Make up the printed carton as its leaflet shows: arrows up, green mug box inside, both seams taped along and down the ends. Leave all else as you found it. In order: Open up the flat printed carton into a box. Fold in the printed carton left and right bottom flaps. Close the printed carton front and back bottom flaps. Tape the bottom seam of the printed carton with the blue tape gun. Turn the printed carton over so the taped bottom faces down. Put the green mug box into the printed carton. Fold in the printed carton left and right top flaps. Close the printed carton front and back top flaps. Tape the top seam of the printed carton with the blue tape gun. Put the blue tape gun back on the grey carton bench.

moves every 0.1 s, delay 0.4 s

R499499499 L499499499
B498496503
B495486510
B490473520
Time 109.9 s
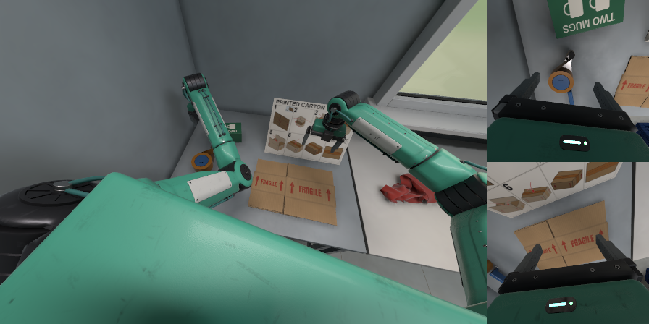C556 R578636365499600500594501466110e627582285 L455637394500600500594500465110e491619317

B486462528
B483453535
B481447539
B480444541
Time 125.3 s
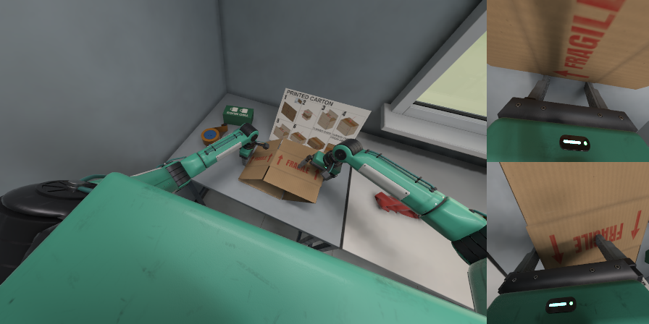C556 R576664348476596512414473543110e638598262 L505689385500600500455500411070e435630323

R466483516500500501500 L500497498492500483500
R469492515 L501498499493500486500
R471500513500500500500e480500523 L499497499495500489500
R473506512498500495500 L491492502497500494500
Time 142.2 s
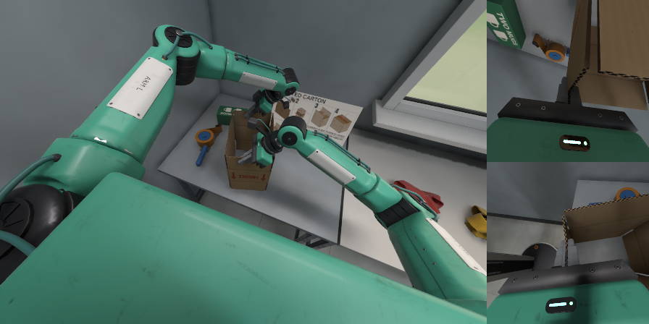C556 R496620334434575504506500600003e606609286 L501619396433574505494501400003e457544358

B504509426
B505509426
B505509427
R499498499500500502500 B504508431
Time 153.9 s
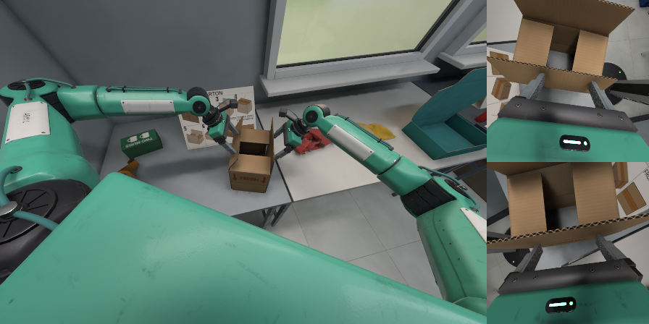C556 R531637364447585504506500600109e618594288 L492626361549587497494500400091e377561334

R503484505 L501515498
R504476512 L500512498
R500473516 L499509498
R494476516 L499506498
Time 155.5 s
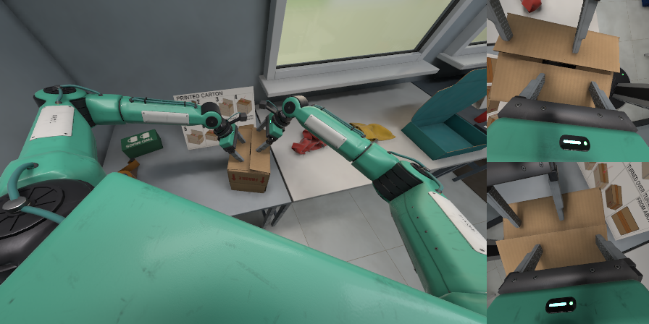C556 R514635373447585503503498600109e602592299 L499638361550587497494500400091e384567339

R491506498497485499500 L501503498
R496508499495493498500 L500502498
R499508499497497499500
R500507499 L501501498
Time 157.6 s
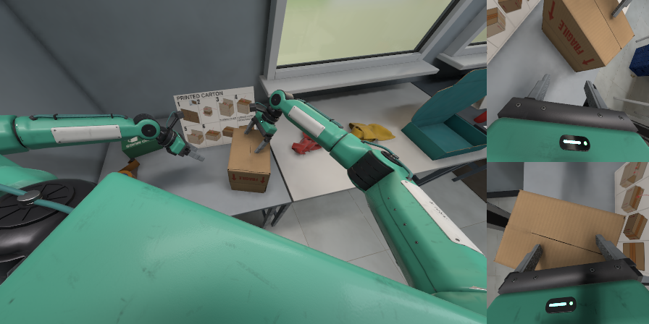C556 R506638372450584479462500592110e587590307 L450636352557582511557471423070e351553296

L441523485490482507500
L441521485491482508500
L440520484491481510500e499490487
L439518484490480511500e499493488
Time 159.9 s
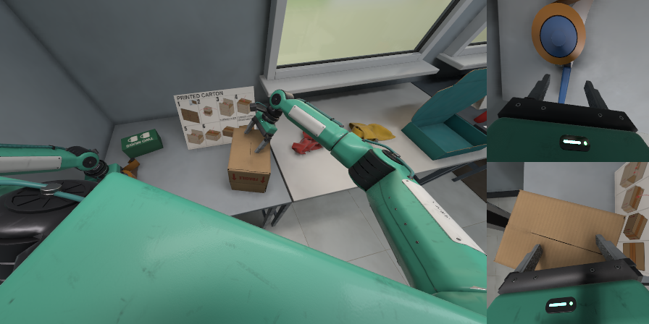C556 R507638373450584479462500592110e587589307 L362665330500600500592500539070e346537274

L499539500
L500539499501499500500
L500530499
L500519499
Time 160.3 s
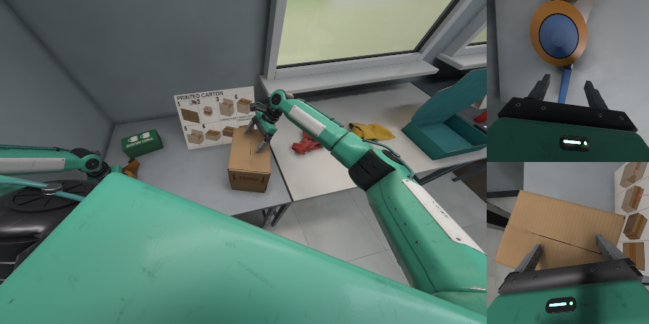C556 R507638373450584479462500592110e587589307 L362668330500600500592500539070e346539276

L500509499
L501502499500500500500
hold
L501498500500500500460
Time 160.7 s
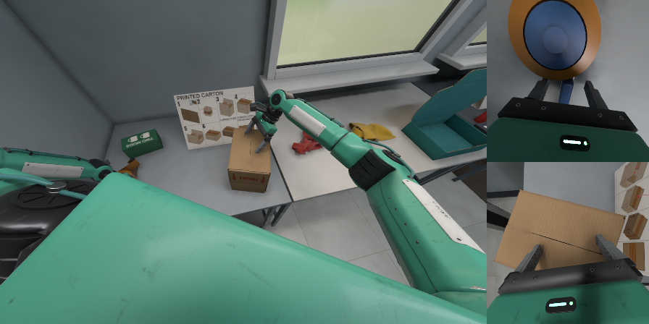C556 R507638372450584479462500592110e587589307 L362684330500600500591500541070e348547287

L501498500500500500460
L501499500500500500460
L500499499500500500460
hold
hold
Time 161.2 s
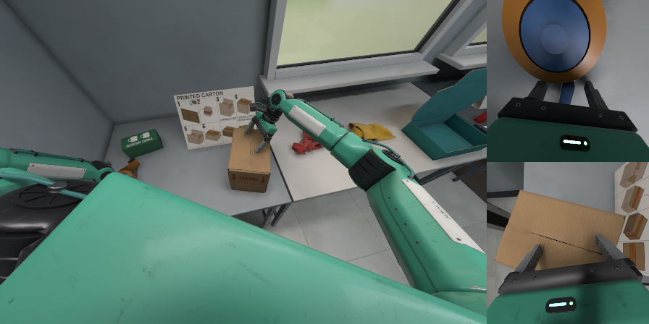C556 R507638373450584479462500592110e587589307 L362687330500600500591500541062e348549289

hold
hold
hold
hold
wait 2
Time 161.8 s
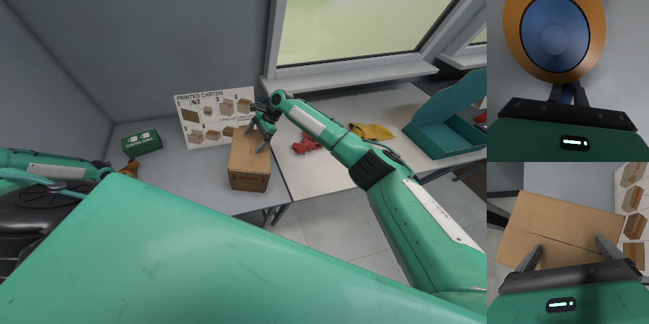C556 R507638373450584479462500592110e587589307 L362686330500600500591500541022e348549289

L502494499499499498500
L506488499497499496500
L518478499496496493500
L531470498494491491500e496493485
L543467497493487490500
L554469496493484490500
L559473494492483491500
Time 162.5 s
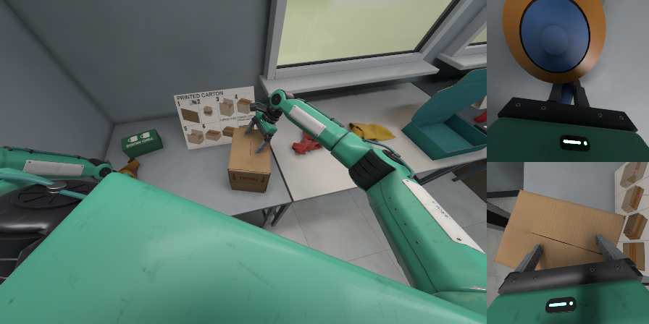C556 R507638372450584479462500592110e588589307 L364683329505600497590497543022e348548288

L561476494492484491500
L561479494493486491500
L562480493494487491500
L563481492493487492500
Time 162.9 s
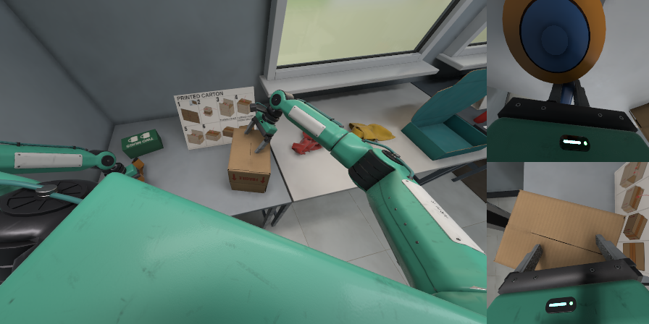C556 R507638373450584479462500592110e587589307 L385671328522597488578490562022e347545282

L562482492493487492500
L561483491493487491500
L561482491493487491500
L562481490493488491500
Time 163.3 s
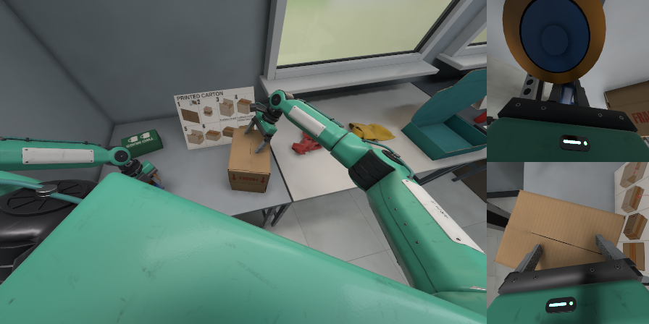C556 R507638372450584479462500592110e587589307 L408663326537592484563488577022e347546284

L561480490493489490500
L561478490493488490500
L560476491493488489500
L559474491492489488500
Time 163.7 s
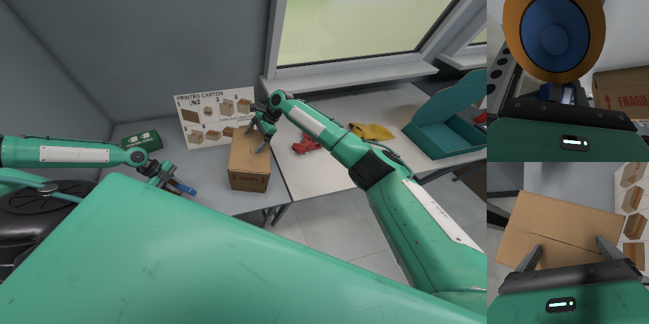C556 R506638372450584479462500592110e587589307 L435656323552584483545490589022e349550291

L558472492492489487500
L557468493491489485500e515516526
L556464493491490484500
L552460495494493482500
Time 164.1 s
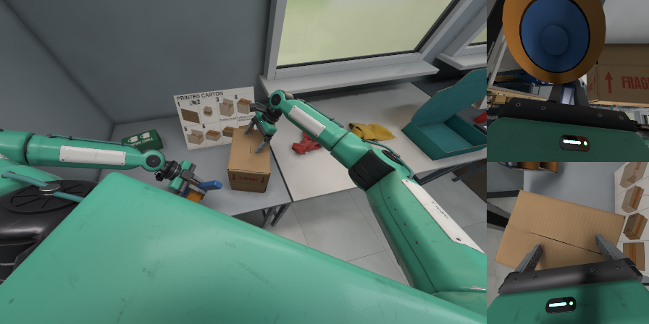C556 R506638372450584479462500592110e587589307 L465645319570570486524495597022e352557300

L547458497497495480500
L535465499500497483500
L523474500502499487500
L518477500502499488500
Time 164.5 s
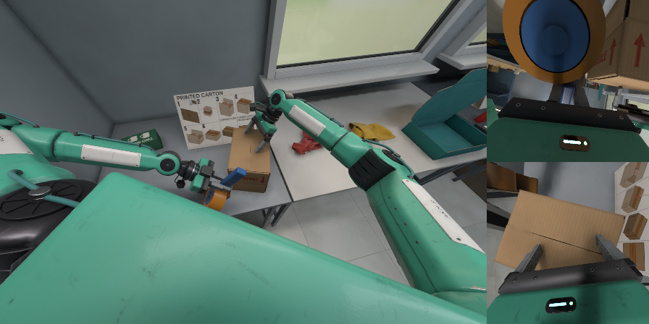C556 R506638372450584479462500592110e587589307 L490631316586550490509504599022e358564311

L514480501502499488500
L511484502502500489500
L509486503502500490500
L508486504502499489500
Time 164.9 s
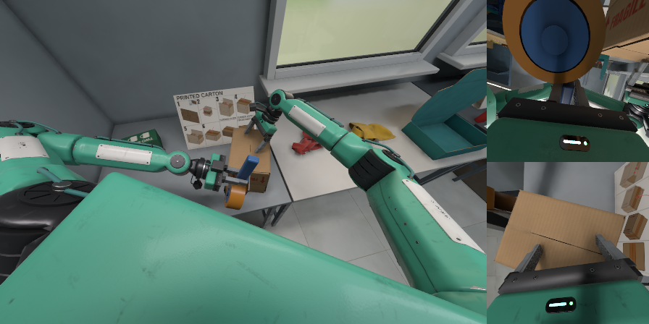C556 R506638372450584479462500592110e587589307 L504617316596528493507502600022e362574314

L506488504502499489500
L503492506502500491500
L502496510501500495500
L502498512
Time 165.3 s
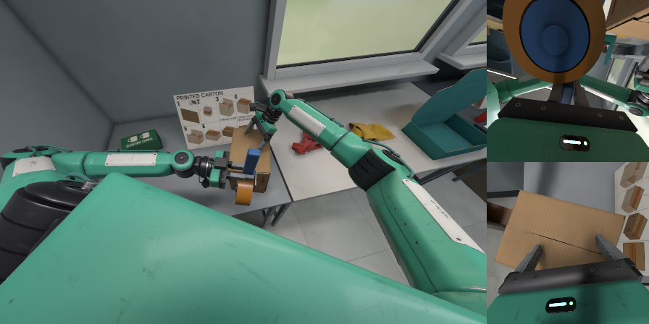C556 R506638372450584479462500592110e587589307 L508611317599514493507498600022e363589307

L502499511
L501498508
L501498505
R501506498
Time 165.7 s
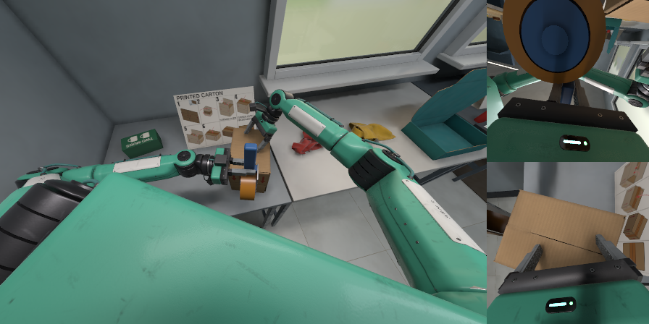C556 R506638373450584479462500592110e587589307 L510608321600501494506495600022e366601299

hold
hold
L502497503
L502493503
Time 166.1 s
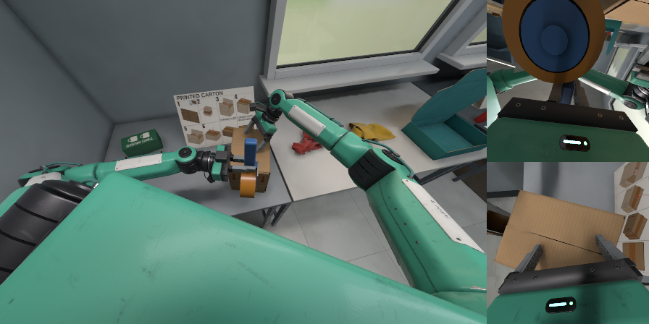C556 R506638373450584479462500592110e587589307 L510608324600501493507499600022e366601300

L501485502
L501479502505499499500
L502476503504499499500
L502475505503499500500
L502476507502499500500
L502478508501499499500
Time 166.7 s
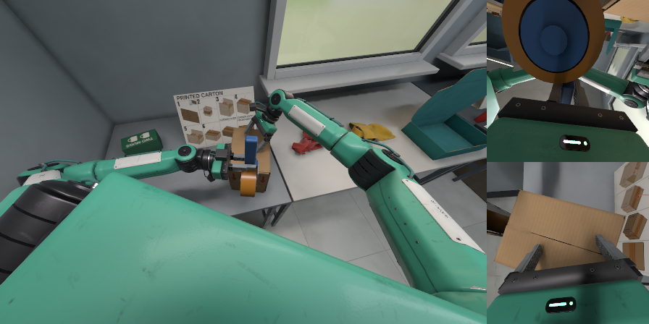C556 R506638373450584479462500592110e587589307 L510605324600501493507499600022e366599302

L501482507
L501487504
L501496503500500500500
L501505506
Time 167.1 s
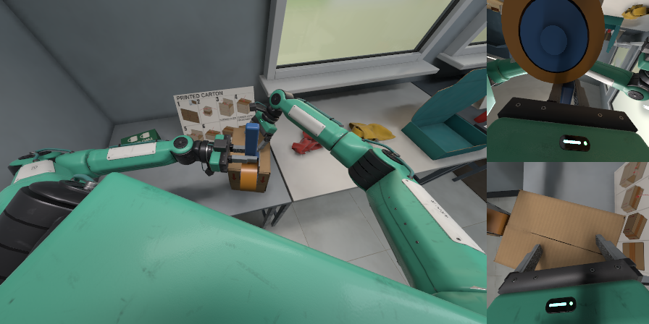C556 R506638373451584479462500592110e587589307 L510596325600501493507501600022e365593307

L501505509
R501504498 L502502510
R501497498 L502500509
R503489498501502499500 L501500508
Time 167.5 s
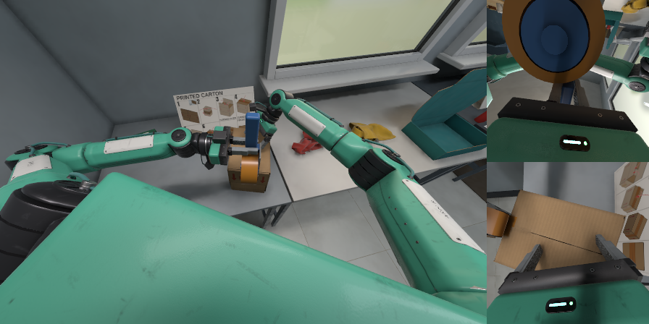C556 R506638372450584479462500592109e587589307 L510590328600500494506499600022e365590309

R512485498501510497500 L501500505
R524489497501520495500 L501500503
R534495497502528493500 L502500503
R537500497502530492500 L502500504
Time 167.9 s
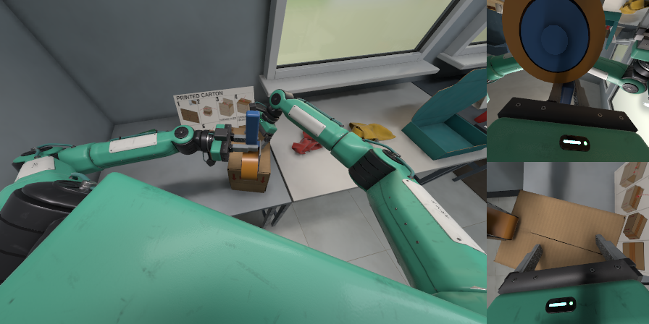C556 R506637372451584479462500592109e587589306 L511592332600500494506499600022e367593309

R523503498501519496500 L501500505
R507506499500506499500 L500500505
R499509500 L500500507498500500500
R499510499e497502501 L500500508497500500500
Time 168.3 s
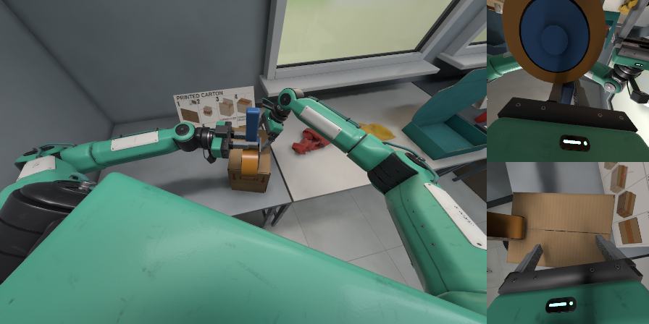C556 R516633372454589495489500599109e601587302 L511592335600500494506499600022e367593310

R501510499500500500500e498502500 L501500508497500501500
R502508499e498503499 L502500507
R501506498 L502500504
R501506499 L501500501499500500500
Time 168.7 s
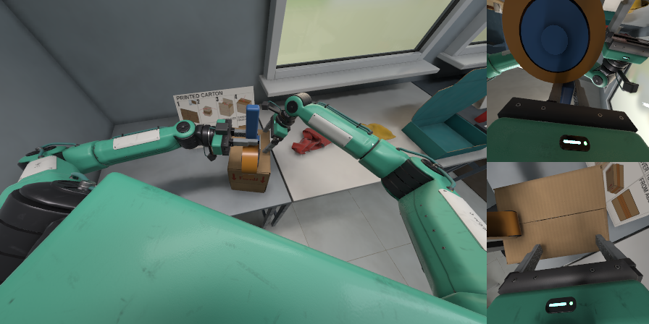C556 R521636372458590503506500600109e606588299 L511592338600500494506500600022e368594311

hold
hold
L501502509497500500500
L502504521495500500500
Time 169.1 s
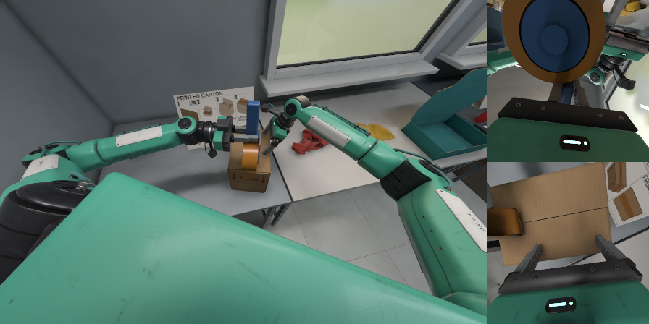C556 R521638372457590502506500600109e605589299 L511592342600501494506502600022e369594313

L503504531493499501500e512509509
L503504538490499502500e515512510
L503505546488500502500
L504506551487500502500
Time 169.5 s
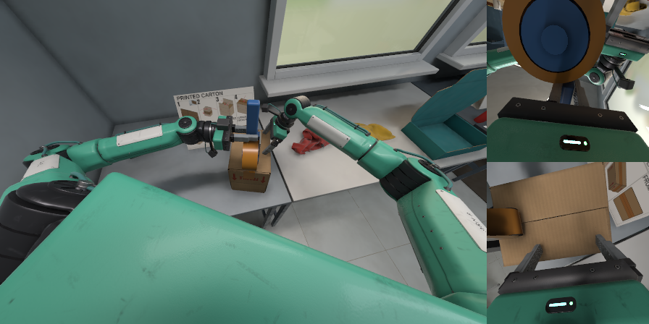C556 R521638373457590502506500600109e605589300 L511592342600500494506503600022e370594313

L505507556487499502500
L505508558486499502500e530513520
L505511561485499502500e534512521
L505512562485499502500e536506524
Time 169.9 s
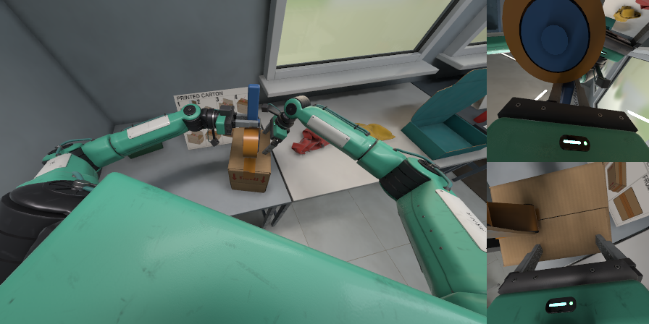C556 R521638373457590502506500600109e605589300 L512591360600500493507518598022e376598319

L505513560487499502500e540508522
L505514558487499502500
L505515554488499502500
L505516551489499502500
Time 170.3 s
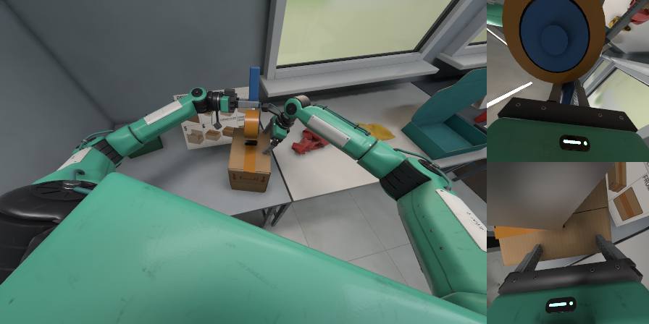C556 R521638373457590502506500600109e605589300 L513593385600500493506543590022e388601328

L505516546489499502500
L504516541491498501500
L503515532494498501500e540496515
L503515523497499501500e537497511
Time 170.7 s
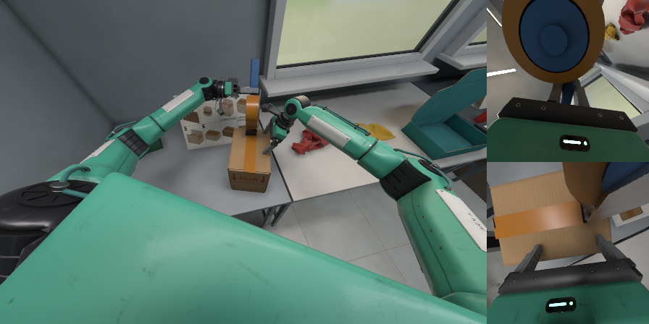C556 R521638372457590502506500600109e605589300 L514597407600500493506563578022e405602338

L503514514498500501500
L502510507497500500500
L501508499
L500502494498499500500
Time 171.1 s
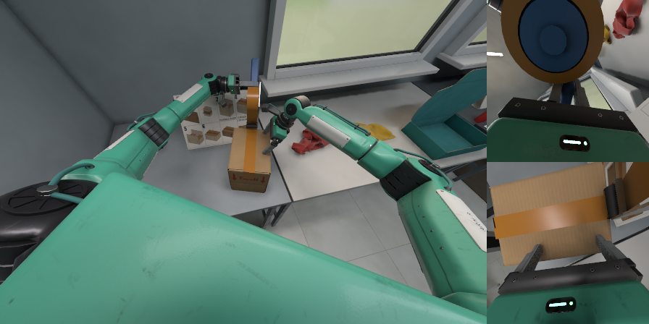C556 R521638372457590502506500600109e605589299 L515603428600500494504578562021e422599346

L500497492
L499495492
L500494494
L501495495
